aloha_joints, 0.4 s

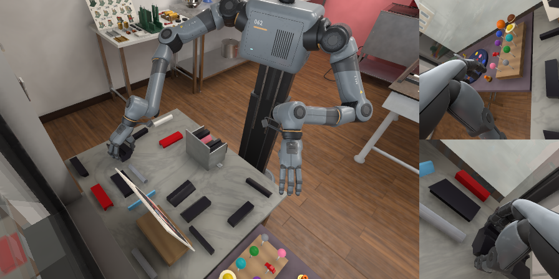R joints 43 55 -73 69 34 -31 68, 672 -366 66, 1 1 -100, 98 -19 1, 52, tips 16 12 124, 27 80 125, 6 81 125, -13 41 58. L joints 8 42 -31 121 0 -91 62, 512 269 203, -2 16 -99, -92 -40 -4, 96, tips 17 28 115, 31 -121 114, 6 -122 115, -20 -122 112. Torso joints 854. Base. Camera 1104 291 854, -63 -35 -69, -53 84 6
[0.131, 0.729, -0.545, 2.110, 0.005, -1.597, 1.083, 1.00, 0.017, 0.028, 0.115, 0.031, -0.121, 0.114, 0.006, -0.122, 0.115, -0.020, -0.122, 0.112, 0.745, 0.954, -1.283, 1.203, 0.598, -0.542, 1.181, 0.55, 0.016, 0.012, 0.124, 0.027, 0.080, 0.125, 0.006, 0.081, 0.125, -0.013, 0.041, 0.058, 0.854, 0.000, 0.000, 0.000]

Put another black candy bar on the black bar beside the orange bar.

[0.129, 0.729, -0.545, 2.111, 0.004, -1.595, 1.084, 1.00, 0.017, 0.029, 0.115, 0.031, -0.121, 0.114, 0.006, -0.122, 0.115, -0.019, -0.123, 0.111, 0.811, 1.091, -1.323, 1.529, 0.632, -0.558, 1.040, 0.39, 0.019, 0.043, 0.117, 0.026, 0.064, 0.122, 0.006, 0.065, 0.120, -0.013, 0.042, 0.056, 0.855, 0.000, 0.000, 0.000]
